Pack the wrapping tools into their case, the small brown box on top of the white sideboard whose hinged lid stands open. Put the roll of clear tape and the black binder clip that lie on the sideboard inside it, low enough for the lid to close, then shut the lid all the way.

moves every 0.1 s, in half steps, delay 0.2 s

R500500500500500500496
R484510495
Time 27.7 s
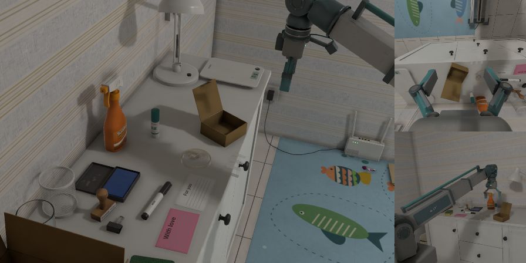C535 R566646519500600500470500405096e585596504

R462526489500500500482
R434546480
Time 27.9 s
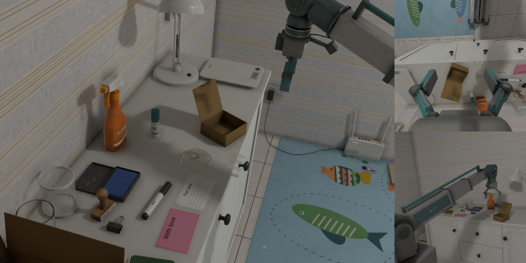C535 R565646519500600500470500405090e584596504

R413560475500500500478
R398570470
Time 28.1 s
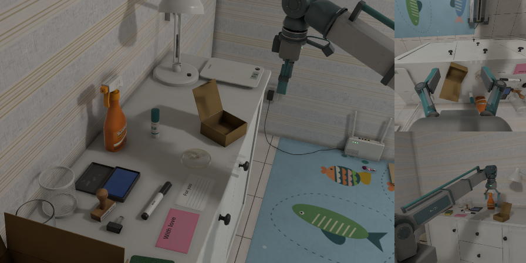C535 R561649517500600500470500405078e580599503

R387576467500500500477
R382580465
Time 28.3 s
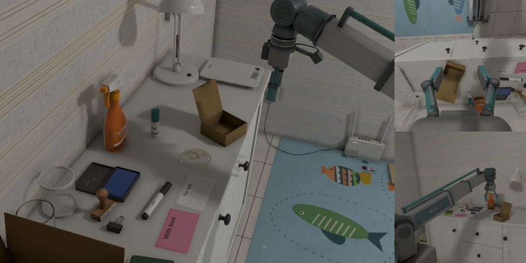C535 R553655515500600500470500405064e573603501

R380582466500500500478
R380582466
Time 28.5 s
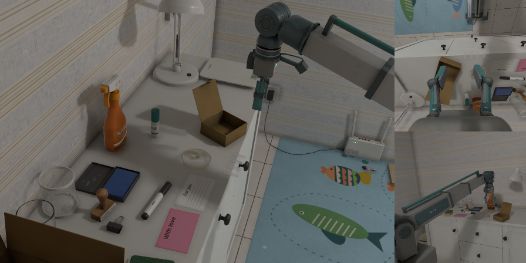C535 R544661512501600500470500405050e564609499

R382582465501500502487
R385578466
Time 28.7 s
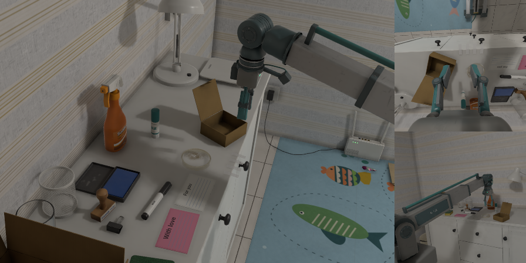C535 R534668509501600500470500405036e555615496

R389574466
R402566472
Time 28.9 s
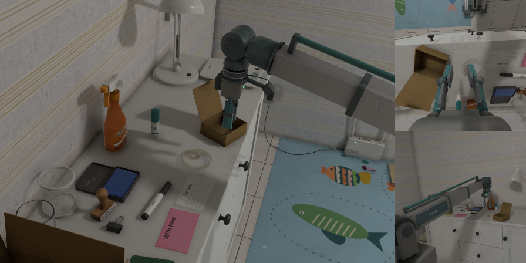C535 R522676506500600501470501405032e546620494

R416556476
R443546484
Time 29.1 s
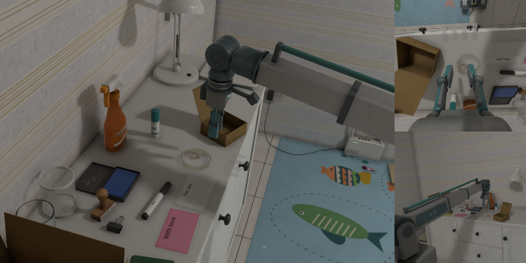C535 R516680504500600501470501405032e538625492

R466534489
R488524495
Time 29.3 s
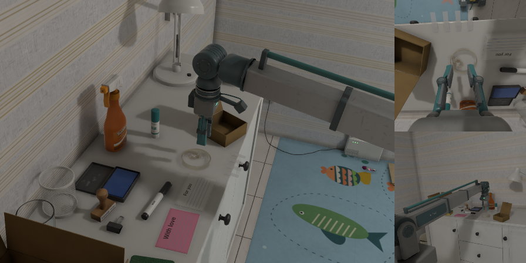C535 R509685502500600501470501405032e532629491

hold
hold
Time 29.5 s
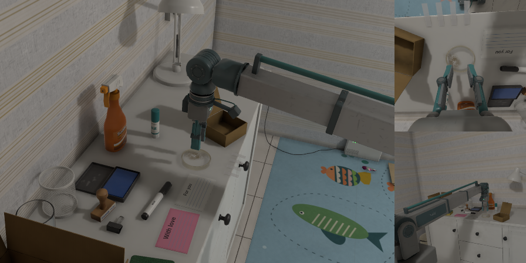C535 R508687502500600501470501405032e531631490

hold
R500502500
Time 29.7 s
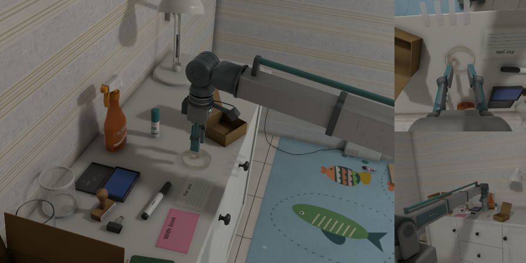C535 R508688502500600501470501405032e531632490

R499518503
R499538503500500500503
R499556503
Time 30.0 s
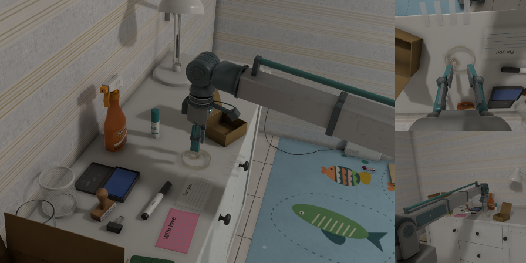C535 R508688502500600501470500405032e531632490

R498564501
R500556500
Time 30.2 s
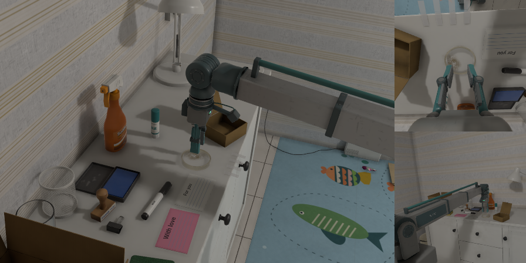C535 R508691502500600500470500405034e531636491

R500540500500500500524
R500522500
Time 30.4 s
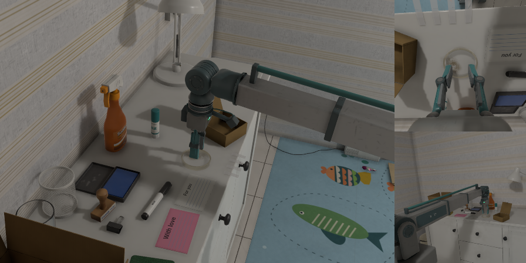C535 R508696502500600500470500405035e531641491

R500512500
hold
